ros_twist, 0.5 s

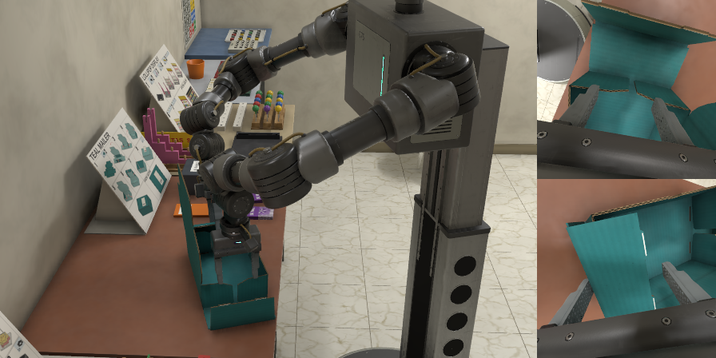R 490 -131 95, -1 42 -91, -2 91 42, 95. L 475 95 83, -1 0 -100, 100 3 -1, 73. Camera 681 1389 1006, -19 -87 -45, -97 22 -1

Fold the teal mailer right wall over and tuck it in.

right_twist: {linear: {x: -0.001, y: 0.012, z: 0.007}, angular: {x: 0.34, y: 0.00, z: 0.00}}
right_gripper: {position: 0.088}
left_twist: {linear: {x: 0.000, y: -0.001, z: 0.000}, angular: {x: 0.00, y: 0.00, z: 0.00}}
left_gripper: {position: 0.075}
